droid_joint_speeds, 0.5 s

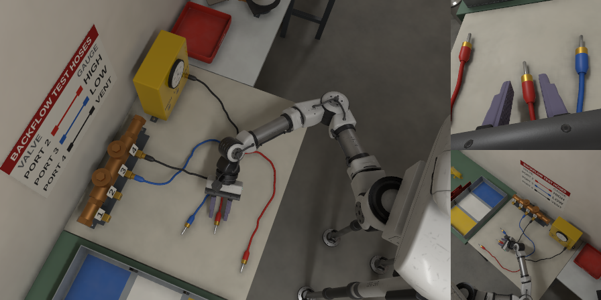R joints 56 79 -90 114 -59 61 -57, 641 182 34, -21 75 -63, 96 27 0, 36. Torso joints 620. Camera 527 421 1279, 15 -33 -93, -89 -46 3

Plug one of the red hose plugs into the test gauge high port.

[-0.01, -0.03, -0.04, -0.01, -0.04, -0.03, -0.01, 0.67, 0.000]
